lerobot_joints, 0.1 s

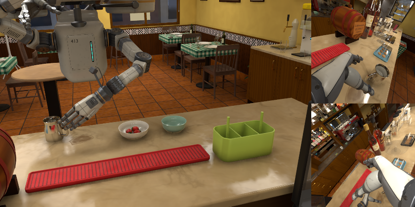R joints 132 45 -80 114 -105 99 -28, 457 -123 500, 72 50 -48, 47 -86 -19, 96, tips 15 -12 123, 21 106 124, 4 106 125, -13 107 122, -28 104 102. L joints 68 22 -79 64 122 -46 -1, 495 -77 113, -47 -61 -64, -80 60 2, 96, tips 15 10 124, 21 -104 125, 4 -104 125, -12 -105 122, -28 -103 103. Torso joints 830. Camera 1588 -3 559, -90 23 -36, 26 97 -3
{"right_j1.pos": 132.1, "right_j2.pos": 45.4, "right_j3.pos": -79.5, "right_j4.pos": 114.3, "right_j5.pos": -105.0, "right_j6.pos": 99.3, "right_j7.pos": -27.9, "right_grip.pos": 100, "right_thumb_x.pos": 14.9, "right_thumb_y.pos": -12.0, "right_thumb_z.pos": 123.1, "right_index_x.pos": 21.1, "right_index_y.pos": 105.6, "right_index_z.pos": 124.2, "right_middle_x.pos": 3.9, "right_middle_y.pos": 106.3, "right_middle_z.pos": 125.3, "right_ring_x.pos": -12.6, "right_ring_y.pos": 106.7, "right_ring_z.pos": 121.6, "right_little_x.pos": -28.1, "right_little_y.pos": 104.3, "right_little_z.pos": 102.2, "left_j1.pos": 68.3, "left_j2.pos": 21.7, "left_j3.pos": -78.8, "left_j4.pos": 63.8, "left_j5.pos": 122.2, "left_j6.pos": -46.3, "left_j7.pos": -1.4, "left_grip.pos": 100, "left_thumb_x.pos": 15.3, "left_thumb_y.pos": 10.4, "left_thumb_z.pos": 123.6, "left_index_x.pos": 21.4, "left_index_y.pos": -104.3, "left_index_z.pos": 124.7, "left_middle_x.pos": 3.8, "left_middle_y.pos": -104.3, "left_middle_z.pos": 125.1, "left_ring_x.pos": -12.5, "left_ring_y.pos": -104.6, "left_ring_z.pos": 121.5, "left_little_x.pos": -28.3, "left_little_y.pos": -103.3, "left_little_z.pos": 102.9, "t1.pos": 829.8}

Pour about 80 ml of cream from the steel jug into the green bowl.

{"right_j1.pos": 132.1, "right_j2.pos": 45.4, "right_j3.pos": -79.5, "right_j4.pos": 114.3, "right_j5.pos": -105.0, "right_j6.pos": 99.3, "right_j7.pos": -27.8, "right_grip.pos": 100, "right_thumb_x.pos": 14.9, "right_thumb_y.pos": -12.0, "right_thumb_z.pos": 123.1, "right_index_x.pos": 21.1, "right_index_y.pos": 105.6, "right_index_z.pos": 124.3, "right_middle_x.pos": 3.9, "right_middle_y.pos": 106.3, "right_middle_z.pos": 125.3, "right_ring_x.pos": -12.6, "right_ring_y.pos": 106.7, "right_ring_z.pos": 121.6, "right_little_x.pos": -28.1, "right_little_y.pos": 104.3, "right_little_z.pos": 102.2, "left_j1.pos": 66.4, "left_j2.pos": 15.6, "left_j3.pos": -76.9, "left_j4.pos": 56.9, "left_j5.pos": 122.9, "left_j6.pos": -49.6, "left_j7.pos": -8.4, "left_grip.pos": 100, "left_thumb_x.pos": 15.4, "left_thumb_y.pos": 10.6, "left_thumb_z.pos": 123.7, "left_index_x.pos": 21.3, "left_index_y.pos": -104.3, "left_index_z.pos": 124.7, "left_middle_x.pos": 3.8, "left_middle_y.pos": -104.5, "left_middle_z.pos": 125.0, "left_ring_x.pos": -12.4, "left_ring_y.pos": -104.4, "left_ring_z.pos": 122.0, "left_little_x.pos": -27.8, "left_little_y.pos": -102.8, "left_little_z.pos": 103.3, "t1.pos": 829.8}
